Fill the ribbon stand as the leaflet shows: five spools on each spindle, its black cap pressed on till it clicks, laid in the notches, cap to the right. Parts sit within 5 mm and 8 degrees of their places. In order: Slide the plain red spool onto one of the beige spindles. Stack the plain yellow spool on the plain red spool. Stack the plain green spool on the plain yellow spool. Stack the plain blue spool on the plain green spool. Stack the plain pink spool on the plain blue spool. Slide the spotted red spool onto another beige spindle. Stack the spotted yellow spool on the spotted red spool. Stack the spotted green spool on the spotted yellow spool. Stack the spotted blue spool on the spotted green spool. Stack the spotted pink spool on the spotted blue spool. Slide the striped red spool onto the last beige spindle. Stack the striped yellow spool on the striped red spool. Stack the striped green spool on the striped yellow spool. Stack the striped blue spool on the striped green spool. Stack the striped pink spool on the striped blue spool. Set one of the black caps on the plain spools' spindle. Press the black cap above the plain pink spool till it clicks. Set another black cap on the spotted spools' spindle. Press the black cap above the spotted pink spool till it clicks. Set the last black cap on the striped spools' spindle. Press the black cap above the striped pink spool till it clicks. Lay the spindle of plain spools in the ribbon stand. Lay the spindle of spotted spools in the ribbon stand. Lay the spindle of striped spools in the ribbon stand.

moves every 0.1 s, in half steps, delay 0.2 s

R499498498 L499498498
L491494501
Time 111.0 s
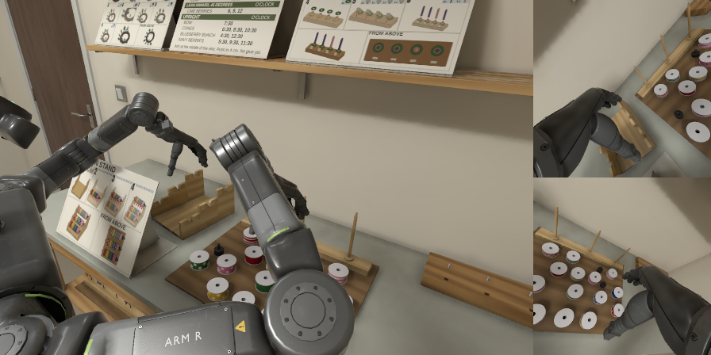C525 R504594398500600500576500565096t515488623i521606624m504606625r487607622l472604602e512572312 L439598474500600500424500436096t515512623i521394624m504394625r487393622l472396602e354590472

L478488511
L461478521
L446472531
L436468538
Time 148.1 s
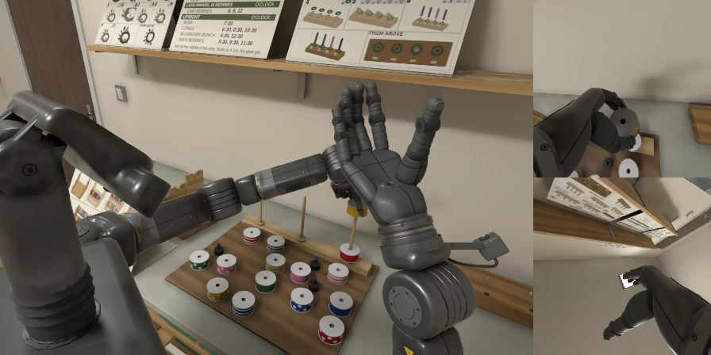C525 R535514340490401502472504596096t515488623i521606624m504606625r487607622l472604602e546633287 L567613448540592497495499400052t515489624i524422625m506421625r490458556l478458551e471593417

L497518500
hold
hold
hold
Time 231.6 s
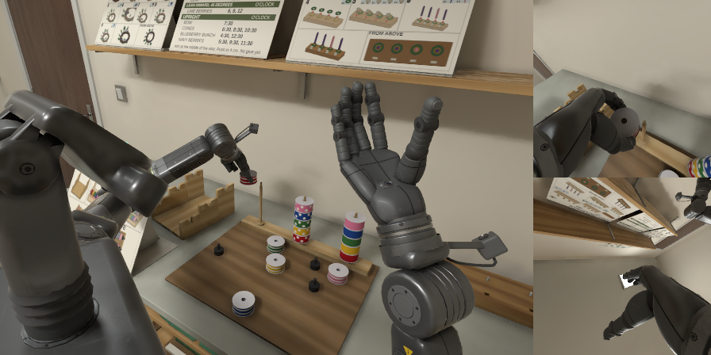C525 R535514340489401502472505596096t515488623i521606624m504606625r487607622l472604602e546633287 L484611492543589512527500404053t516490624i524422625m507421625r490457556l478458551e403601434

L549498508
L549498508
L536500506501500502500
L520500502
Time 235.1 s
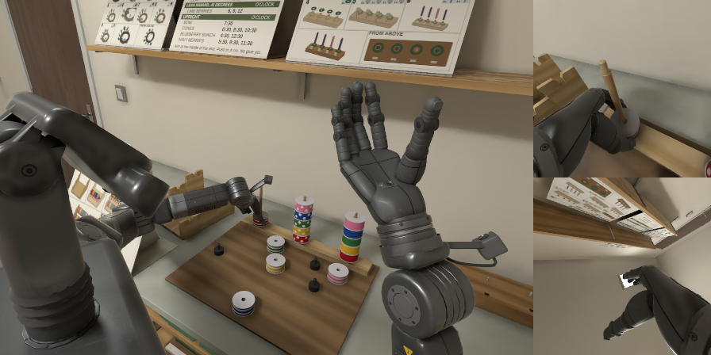C525 R535514340489401502472505596096t515488623i521606624m504606625r487607622l472604602e546633287 L495654494542590511527499404055t515491624i524422626m507421626r490457556l478458551e410617430

L460442468t500502500i500497500m500498500
L463438447t500505500i500493500m500493500r500501501l500501501
L491462421500504500500t500510500i500488500m500488500r500501502e466478500
L524492404500506500500t500513500i500485500m500485500r500501505l500501504
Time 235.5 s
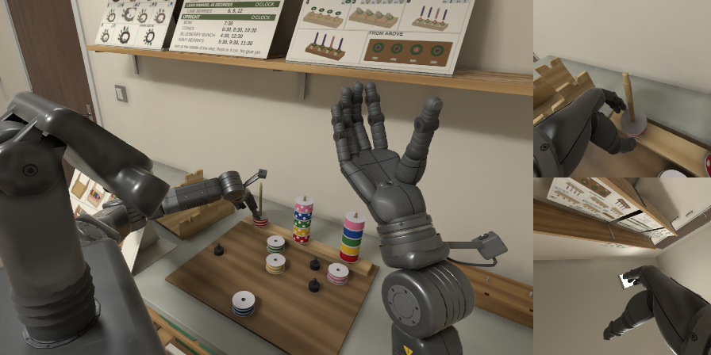C525 R534514340489401502472505596096t515488623i521606624m504606625r487607622l472604602e546633287 L489646491542590511527500404059t515492624i524418626m507418626r490457556l478458551e404614431

L544514394499508498500t500511500m500487500r500501504l501501504
L550518395500508497500t500506500i500492500r500501507l501501506
L548516396500508497500
L547516397500506497500r500501505l500501504e537530495
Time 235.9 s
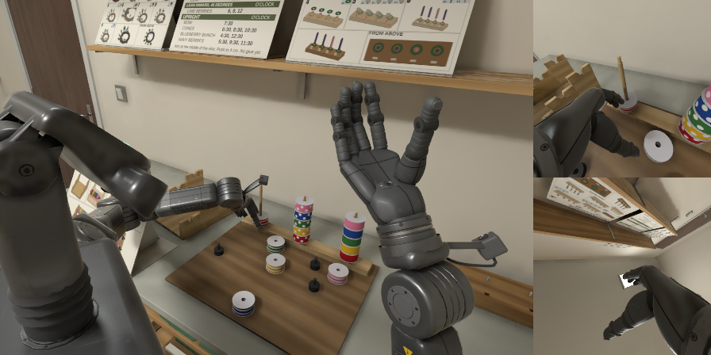C525 R535514340489401502472505596096t515488623i521606624m504606625r487607622l472604602e546633287 L494645472544589510523500403090t515507624i524402626m507401626r490459560l478460555e401613430

L546516396500506497500r500500502l500500502
L545514402502508499500
L533510422
L523506449500504500500
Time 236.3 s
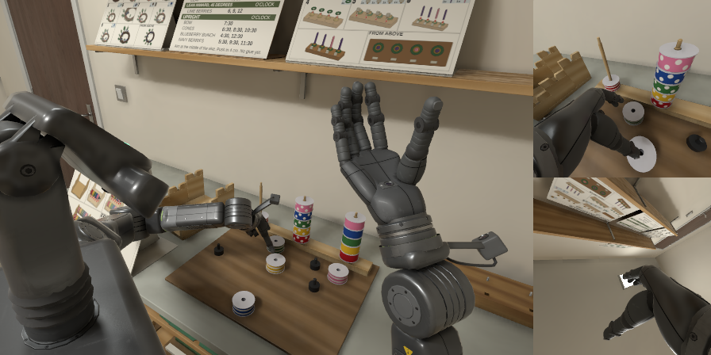C525 R535514340489401502472505596096t515488623i521606624m504606625r487607622l472604602e546633287 L504648451546588509519500402093t515507625i524399626m507400626r490460566l479461559e408620429

L511502473
L506500485
hold
hold
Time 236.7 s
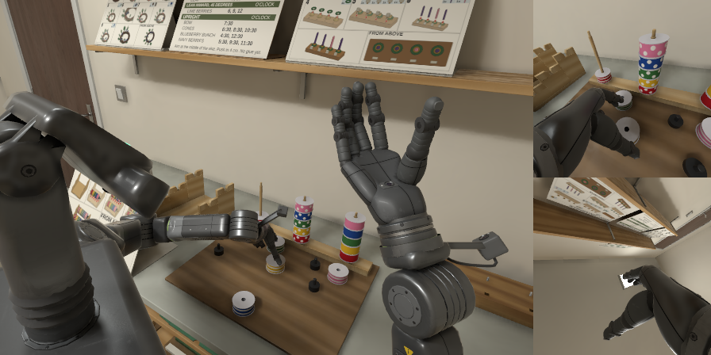C525 R535514340489401502472505596096t515488623i521606624m504606625r487607622l472604602e546633287 L508650442546588508516500401093t515507625i524399626m507400626r490460566l479461559e414624427

hold
L500512497t500496500i499504500m500505500
L500526497t500490500i500510500m500510500
L499542496t500489500i500510500m500511500
L500546497t500490499i500509499m500511499e492510494
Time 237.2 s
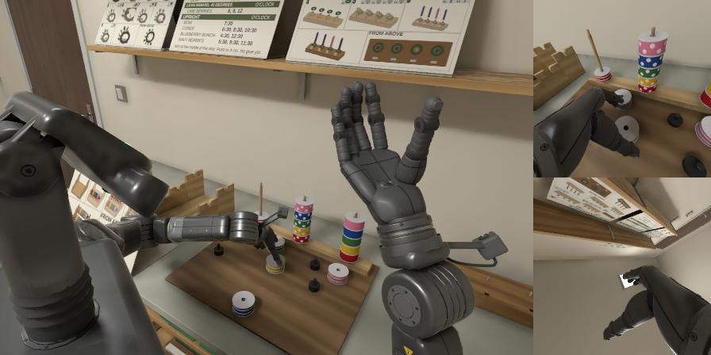C525 R535514340489401502472505596096t515488623i521606624m504606625r487607622l472604602e546633287 L508652442546588508516500401087t515505625i524402626m507402626r490460566l479461559e414625427

L499540496t500490500i500509500m500512500
L499522498t500489500i500510500m500510500
L500510497t500496500i500505500m500505500
L500502497t500502500i500504500m499500500
